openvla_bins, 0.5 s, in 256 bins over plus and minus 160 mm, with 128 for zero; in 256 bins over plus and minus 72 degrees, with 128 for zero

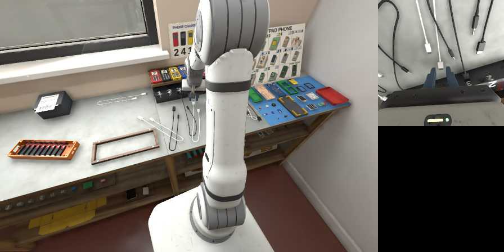R 24 -145 807, 0 41 91, -100 -1 1, 25. Base. Camera 572, 0 -64 -77

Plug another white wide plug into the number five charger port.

128 142 144 128 128 128 57 128 128 128
